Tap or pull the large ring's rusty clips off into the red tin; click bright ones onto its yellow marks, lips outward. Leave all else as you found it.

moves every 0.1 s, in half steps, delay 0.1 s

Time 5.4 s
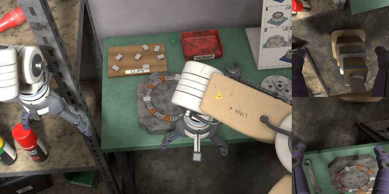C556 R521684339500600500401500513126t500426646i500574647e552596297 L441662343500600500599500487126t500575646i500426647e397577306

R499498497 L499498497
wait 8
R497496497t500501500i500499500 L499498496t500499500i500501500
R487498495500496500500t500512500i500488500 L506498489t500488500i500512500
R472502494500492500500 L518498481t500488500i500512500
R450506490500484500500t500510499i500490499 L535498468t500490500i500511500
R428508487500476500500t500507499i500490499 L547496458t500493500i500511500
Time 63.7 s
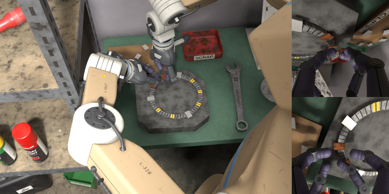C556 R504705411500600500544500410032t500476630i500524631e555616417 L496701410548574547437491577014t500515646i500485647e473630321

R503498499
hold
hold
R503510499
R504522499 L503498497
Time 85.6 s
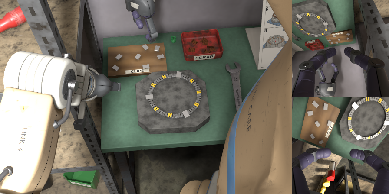C556 R488663414500600499548499412032t500476630i500524631e534581434 L466647358506583555401500510014t500515646i500485647e460589265

B507510552
B505507539
B504505526
B502502511
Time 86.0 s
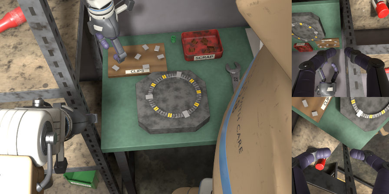C556 R468662397501600500561500421032t500476630i500524631e511581426 L456647339497583556400500495014t500515646i500485647e465589247

hold
hold
hold
hold
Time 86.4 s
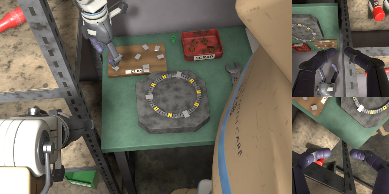C556 R466662396500600500563499422032t500476630i500524631e508581424 L455647337496583556400500493014t500515646i500485647e466589245

hold
hold
hold
R509506505500492500500e503498503
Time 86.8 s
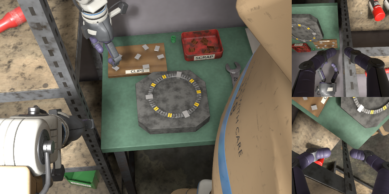C556 R466662396500600500563499422032t500476630i500524631e508581424 L455647337496583556400500493014t500515646i500485647e466589245

R515518516500484500500e509494510
R527536531500470500500e518492519
R537554545500458500500e527502531
R542564554499450502500e531520537
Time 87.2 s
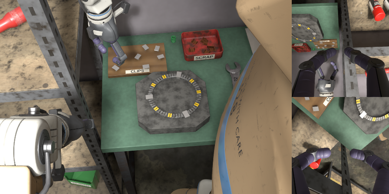C556 R469667400501600500572499431032t500476630i500524631e511580427 L455647337496583556400500493014t500515646i500485647e466589245

R545568557499446502500e533530538
R547570559500446500500
R545568557502446501500
R545570557501444503500
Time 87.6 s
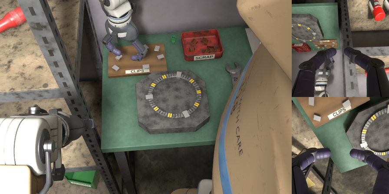C556 R478683412501600499593499464032t500476630i500524631e519585436 L455647337496583556400500493014t500515646i500485647e466589245

R544570554499446502500e535548526
R541572551500452500500e535556521
R534570542502460501500e519554511
R522556523502476501500e504536499
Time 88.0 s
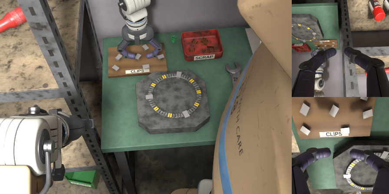C556 R488701426501600499600499506032t500476630i500524631e527598442 L455647337496583556400500493014t500515646i500485647e466589245

R507536505
R501518496
hold
R501496498499500502500
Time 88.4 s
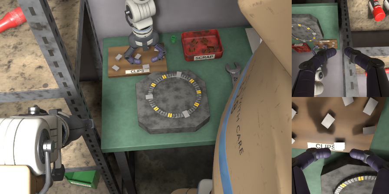C556 R490709428501600500599499513032t500476630i500524631e527601441 L455647337496583556400500493014t500515646i500485647e466589245

R501494498
hold
hold
R501500498
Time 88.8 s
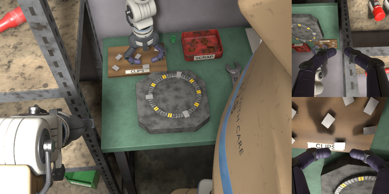C556 R490709428500600500599500513032t500476630i500524631e527601442 L455647337496583556400500493014t500515646i500485647e466589245

R500504500
R500506500
R501506498
R503506497
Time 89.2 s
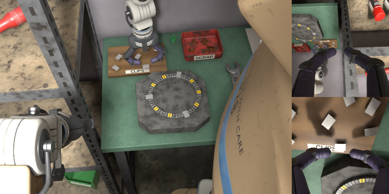C556 R489710428500600500599500513032t500476630i500524631e527602441 L455647337496583556400500493014t500515646i500485647e466589245

R503506497
R503506499
R501506498
R501506498
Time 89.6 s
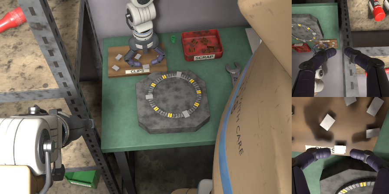C556 R489712428500600500599500513032t500476630i500524631e526603441 L455647337496583556400500493014t500515646i500485647e466589245

R503506497
R503506497
R501506498
R501506498
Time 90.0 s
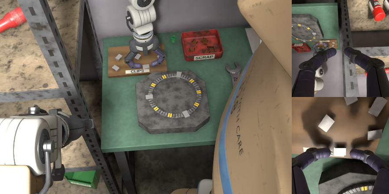C556 R490715428500600500599500513032t500476630i500524631e526605440 L455647337496583556400500493014t500515646i500485647e466589245

R501506496
R503506497
R503496499
Ri500499500
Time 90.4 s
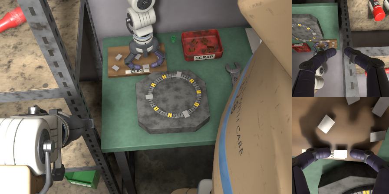C556 R489716428500600500599500513032t500476630i500524630e525606439 L455647337496583556400500493014t500515646i500485647e466589245

hold
hold
hold
hold
hold
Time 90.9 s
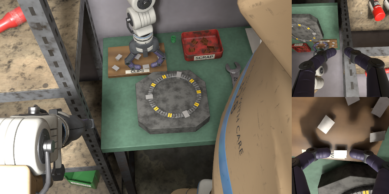C556 R489716428500600500599500513031t500476630i500523631e525606440 L455647337496583556400500493014t500515646i500485647e466589245

R501498496501498503500
R501500496501498504500t500505500i500495500
hold
hold
Rt500503500i500496501
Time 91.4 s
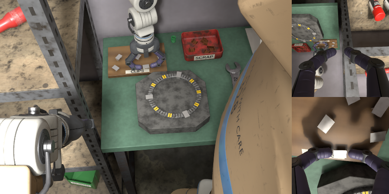C556 R489716428498600500599502514023t500480630i500520630e526606440 L455647337496583556400500493014t500515646i500485647e466589245

Ri500496501
Rt500503500i500495501
Rt500499499i500498499
Rt500501498i500496498
R501496498t500502498i500495497
R501482498t500504498i500494498
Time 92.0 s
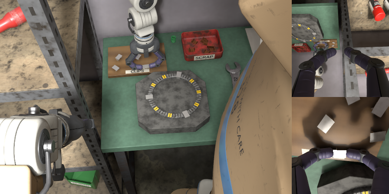C556 R489716428498600500599502514020t500480630i500517630e526606440 L455647337496583556400500493014t500515646i500485647e466589245

R502464494500502500500t500504499
R507446481500514500500
R511436464500530500500t500504499
R515452440501548498500
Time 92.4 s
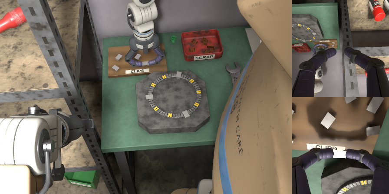C556 R490710427498600500600502509018t500481630i500516630e528602442 L455647337496583556400500493014t500515646i500485647e466589245

R520476422499562497500
R522494416499566497500
R520502427499560496500
R517512449499542497500
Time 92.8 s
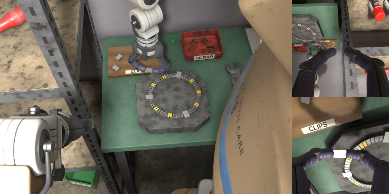C556 R493704412499600500595501468018t500481630i500516630e527602441 L455647337496583556400500493014t500515646i500485647e466589245

R508516473500522500500
R503510491
hold
R503498497
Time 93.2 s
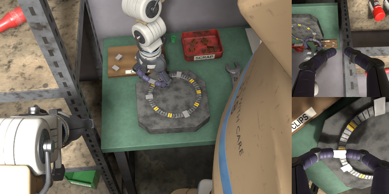C556 R495707405500600500586500449018t500481630i500516630e523605438 L455647337496583556400500493014t500515646i500485647e466589245

hold
hold
R505500498507500511500e498496499
R508502496512500519500
R506502496513500522500
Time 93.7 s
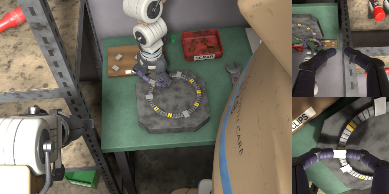C556 R496707405497600502586504449018t500481630i500516630e523605438 L455647337496583556400500493014t500515646i500485647e466589245

R504502495511500517500
R501500498
R498500499498500499500
R497500501493500491500
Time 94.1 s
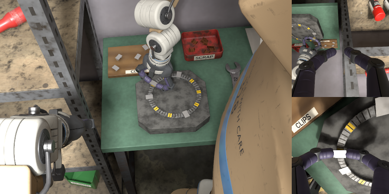C556 R496708405486599509585517450018t500481630i500516630e524607438 L455647337496583556400500493014t500515646i500485647e466589245

R500502500491500484500
R501504498492500482500
R501502498491500484500
R501500498
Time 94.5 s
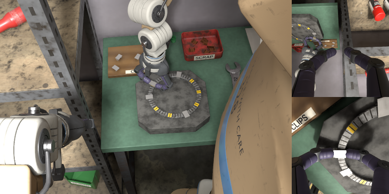C556 R495710405496600503586506449018t500481630i500516630e523606438 L455647337496583556400500493014t500515646i500485647e466589245

hold
hold
R503496497500500500500
Rt500503499i500495498
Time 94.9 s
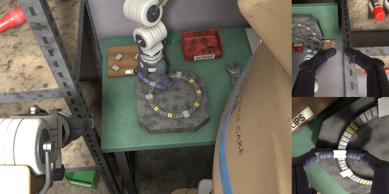C556 R495710405499600501586501449018t500481630i500516630e523606437 L455647337496583556400500493014t500515646i500485647e466589245

R501496498t500501500i500498500
Rt500499500i500501500
Rt500497500i500503500
Rt500495500i500505499
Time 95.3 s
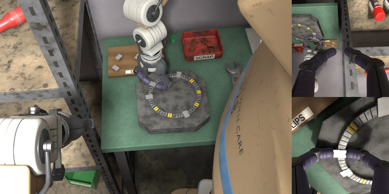C556 R495710405499600501586501449020t500481630i500517631e523606437 L455647337496583556400500493014t500515646i500485647e466589245

Rt500495500i500507500
Rt500497500i500505500
Rt500499500
hold
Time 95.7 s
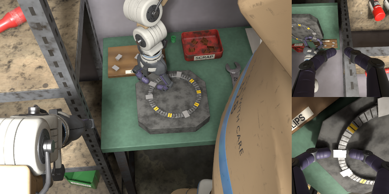C556 R495710405499600501586501449032t500475630i500524630e523606437 L455647337496583556400500493014t500515646i500485647e466589245

R503490499t500501500
R503484497
R506480494
R512480491
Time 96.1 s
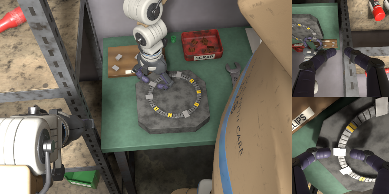C556 R496708405499600501586501449031t500476630i500524630e523605438 L455647337496583556400500493014t500515646i500485647e466589245

R520488486
R525496484499500497500
R520502486
R512506491
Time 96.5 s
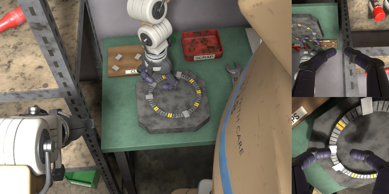C556 R500706402500600500586500449031t500476630i500524630e524605439 L455647337496583556400500493014t500515646i500485647e466589245

R506510496
R503510499
R503510499
R503512497
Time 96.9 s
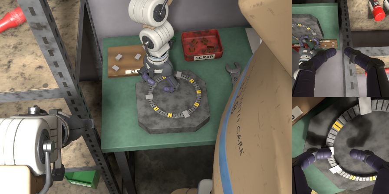C556 R500708402500600500586500449030t500478628i500524630e524606438 L455647337496583556400500493014t500515646i500485647e466589245

Rt500498503
Rt500497504
Rt500497505
Rt500496505
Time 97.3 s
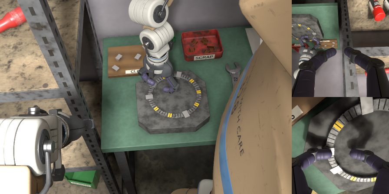C556 R500709402499600501586501449029t500478627i500524630e524607438 L455647337496583556400500493014t500515646i500485647e466589245

R505504498t500496506
R505492498t500495506
R505478504499498497500t500495506
R504466529499480497500
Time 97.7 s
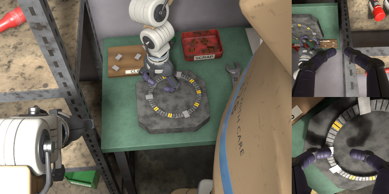C556 R500707402500600500586500449032t500475632i500524630e524606438 L455647337496583556400500493014t500515646i500485647e466589245

R505462557500458500500t500501499
R506476577500444500500t500502497
R507490587500438500500t500503497
R505496591500434500500
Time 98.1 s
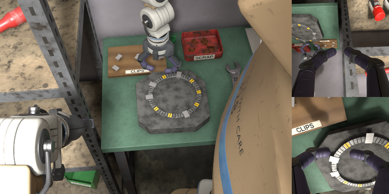C556 R501702416500600500598500480032t500475631i500524630e532601444 L455647337496583556400500493014t500515646i500485647e466589245

R506500589500434500500
R507512581502440501500e516490508
R505526570502448501500e506506502
R503530537502470501500e499522497
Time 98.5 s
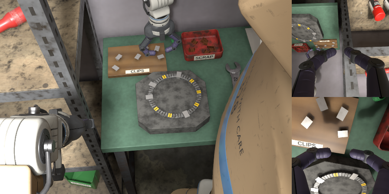C556 R502705435500600500597500526031t500476630i500524630e540598448 L455647337496583556400500493014t500515646i500485647e466589245

R505532510e496526494
R503518499e491516495
hold
R501496496
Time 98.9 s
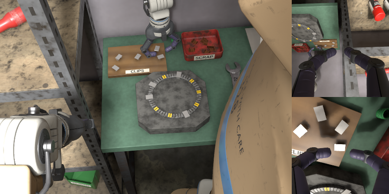C556 R502710438500600500594500534031t500476630i500524630e540602448 L455647337496583556400500493014t500515646i500485647e466589245

hold
R503500497
R501510496499500502500
R501522498499500504500
